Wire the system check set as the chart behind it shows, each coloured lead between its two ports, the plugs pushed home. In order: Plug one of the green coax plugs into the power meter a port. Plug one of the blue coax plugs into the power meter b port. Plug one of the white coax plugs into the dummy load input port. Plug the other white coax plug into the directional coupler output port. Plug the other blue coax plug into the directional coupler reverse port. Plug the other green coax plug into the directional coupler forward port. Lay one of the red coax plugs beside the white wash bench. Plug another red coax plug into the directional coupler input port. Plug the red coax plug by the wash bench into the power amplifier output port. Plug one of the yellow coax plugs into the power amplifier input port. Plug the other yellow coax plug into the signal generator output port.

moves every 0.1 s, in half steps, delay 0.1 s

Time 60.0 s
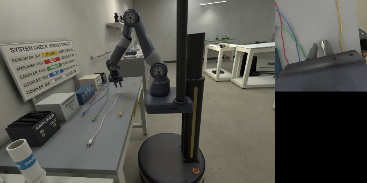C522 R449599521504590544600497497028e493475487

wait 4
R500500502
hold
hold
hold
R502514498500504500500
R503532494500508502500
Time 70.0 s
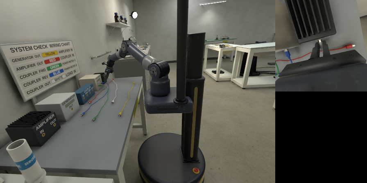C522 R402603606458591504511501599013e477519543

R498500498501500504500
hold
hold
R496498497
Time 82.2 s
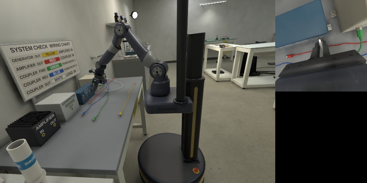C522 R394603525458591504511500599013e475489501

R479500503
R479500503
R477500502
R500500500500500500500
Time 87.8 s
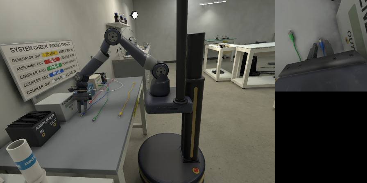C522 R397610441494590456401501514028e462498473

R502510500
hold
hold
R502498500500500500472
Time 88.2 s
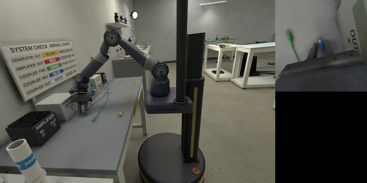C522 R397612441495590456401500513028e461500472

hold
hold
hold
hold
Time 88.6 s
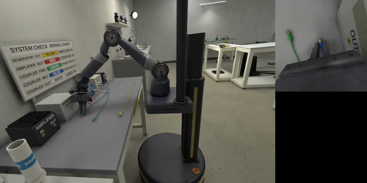C522 R397612441495590457401501513013e461500472

hold
hold
hold
R504482501
R508462503500502500500
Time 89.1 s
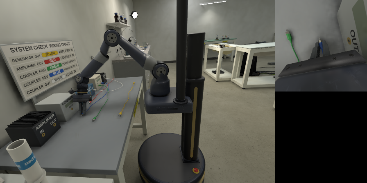C522 R397612441495590457401500513013e461500472

R515444517500512500500
R523440534500524500500
R527450555500538500500
R529468572500550500500
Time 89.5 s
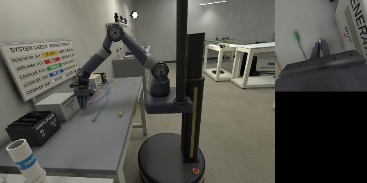C522 R400602444490590457403500522013e468492474

R530476578500556500500
R529478580500558500500
R525482581500556500500
R518488584500556500500
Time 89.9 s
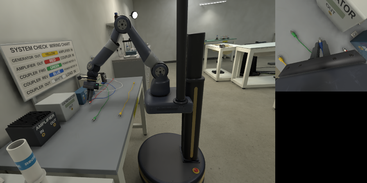C522 R407595463472590465422500563013e483481482

R512494585502556498500
R506498584502556498500
R500502583500556500500
R494508586500556500500
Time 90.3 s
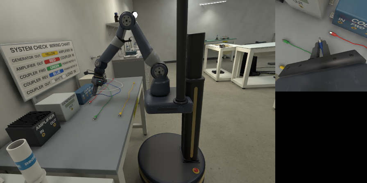C522 R408594481461590480456500590013e488478486

R489512587502556500500
R487514587502556500500
R484516581500550500500
R481516568500540500500
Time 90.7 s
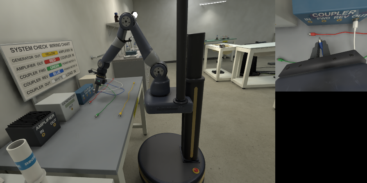C522 R406597499456590497495501600013e485480490

R474518546502526498500
R470518523502512498500
R471516513
R476512508
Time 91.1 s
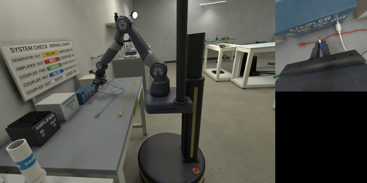C522 R400601508457590505512500599013e478484492

R489504504
hold
R500498500500500502500
hold
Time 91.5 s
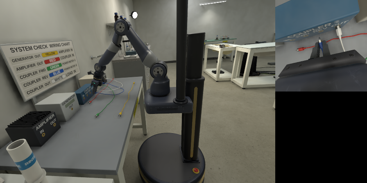C522 R397602509457590505512500599013e477485492

hold
hold
R499498504
R497498508
R496498510
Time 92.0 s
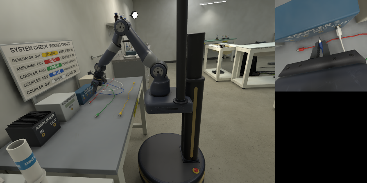C522 R397602509457590505512500599013e477486493

R496498510
R494500509
R492500509
R491498507
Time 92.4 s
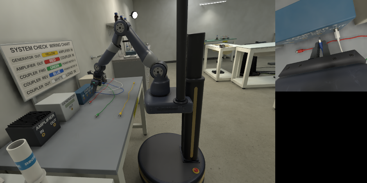C522 R395602511457590505512500599013e476487494

R491498505
R491498503
R491498503
R489498502
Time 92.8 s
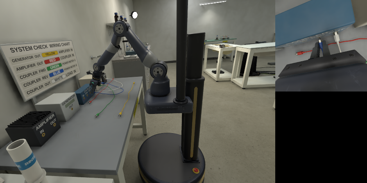C522 R394602512457590505512500599013e475487494

R488498502
R486498502
R483498503
R479498503
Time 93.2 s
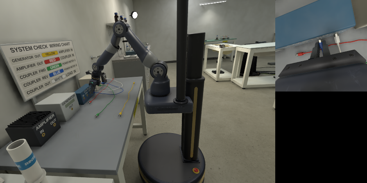C522 R392602512458590505512500599013e474488494

R477500504
R479498503
R500500500500500502500
hold
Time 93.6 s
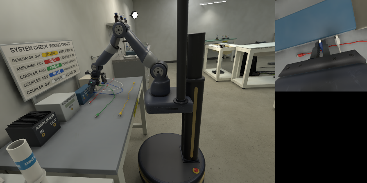C522 R391602512459591505512500599013e473489494

hold
hold
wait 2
R502498500502500502500
R506498499
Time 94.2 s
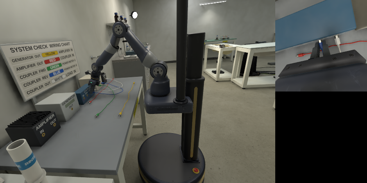C522 R391602512458590505512500599013e473489494

hold
hold
R502498500500500500500
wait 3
R502498500500500500515
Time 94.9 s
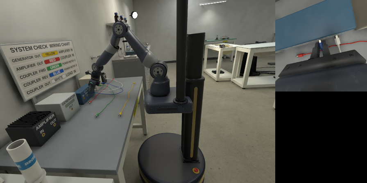C522 R391602512457590505512500599013e474488494

hold
hold
hold
R504498501
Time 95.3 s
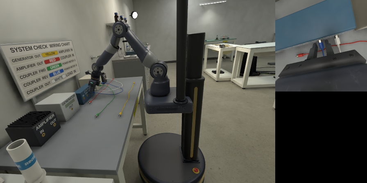C522 R391602512457590505512500599028e474488494

R514488498
R529474495500498500500
R541464474500488500500
R547460449498476500500
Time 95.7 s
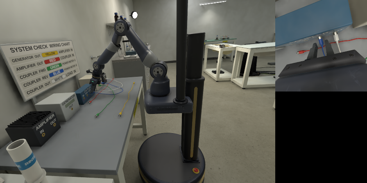C522 R395599511457590505510500599028e477486493

R548466419498460500500
R544478396500448500500
R539488387500442500500
R538492385498440500500
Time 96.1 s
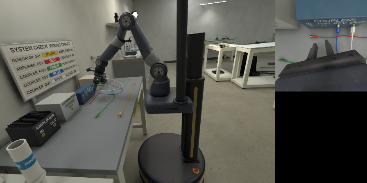C522 R406592490458590489474499596028e488478487

R540494383498440500500
R540496383498440500500
R542500383498440500500
R542504385498440500500
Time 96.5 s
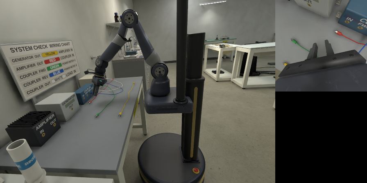C522 R413592468466590474439500579028e490476482

R544508386498440500500
R541510391498442500500
R535514402500450500500
R526522417500460500500
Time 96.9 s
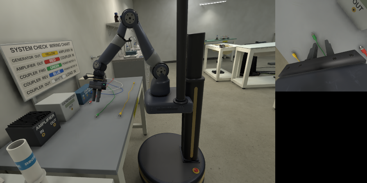C522 R422594444480590462411500546028e490477475

R514526443498476500500
R502526466
R498516486
hold
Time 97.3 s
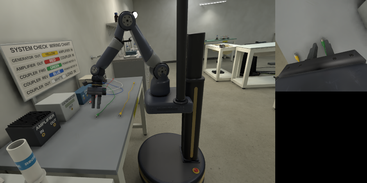C522 R424599433486590459406500533028e484480469

R500498500
hold
hold
R502510502500496500500
R500524502500494500500
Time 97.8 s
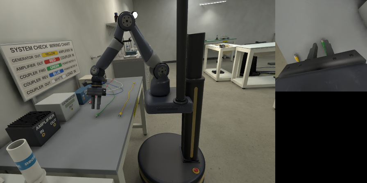C522 R424599433486590459405500533028e484480469

R498536502500494500500
R498544502500494502500
R500540502500494502500
R502532502
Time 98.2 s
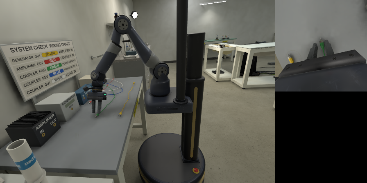C522 R424609433488590458404500527028e477486468

R500518502
R502510502
hold
R502500500
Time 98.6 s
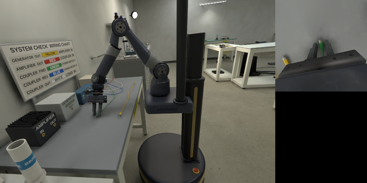C522 R423612433488590458404500527028e475487467

R500500500500500500472
hold
hold
hold
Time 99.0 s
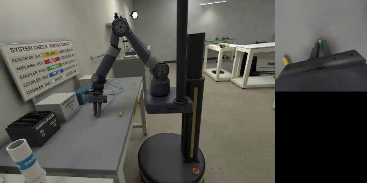C522 R424612433488590458404500527014e475487467

hold
hold
R502482502
R501462506500502500500
R494444521500514500500
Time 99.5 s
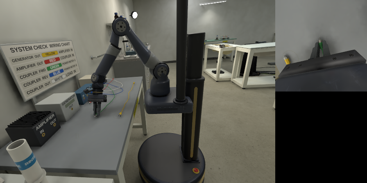C522 R423609433488590458404500527013e476486467

R487438540500528500500
R480450561500542500500
R473466579500552500500
R469476586500558500500
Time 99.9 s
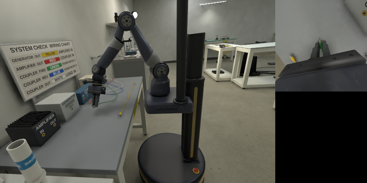C522 R420598443478590462413500550013e484480472

R471480588500560500500
R471486588500558500500
R471492588500558500500
R473498589502558500500
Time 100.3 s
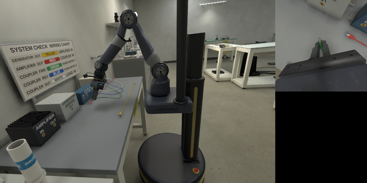C522 R412595464463590476447501585013e489477479

R473504589502560500500
R473510589500558498500
R473514589500558498500
R474516581502552500500
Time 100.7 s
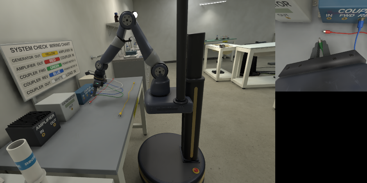C522 R406596483457590494488501599013e486479483

R472518570502546500500
R467520549502528500500
R465518529502512500500
R469516515
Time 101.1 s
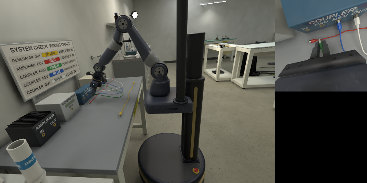C522 R399601494457590505511500599013e479483485

R476512508
R489506504
hold
hold
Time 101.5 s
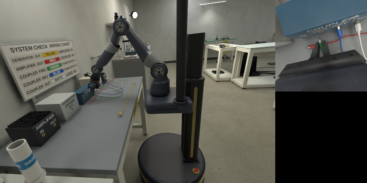C522 R395603495457590505511500599013e476485486

R500498500
R497498504
R497500508
R496500510
R496498510
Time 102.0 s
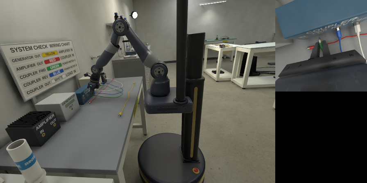C522 R394603497457590505511500599013e475486486

R494498509
R494500509
R493500507
R491498505
